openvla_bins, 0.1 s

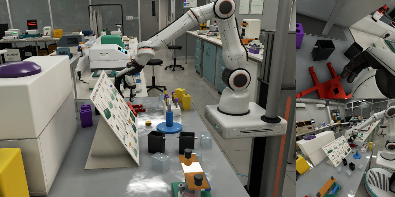R -121 -7 1450, 3 95 31, -79 -17 59, 57, tips 21 27 177, 33 105 178, 9 105 178, -14 57 94, -30 56 85. Base. Camera 1374, -2 -95 -31

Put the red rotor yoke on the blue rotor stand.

128 128 128 128 128 128 107 128 128 128 128 128 128 128 128 128 128 128 128 128 128 128 128 128 128
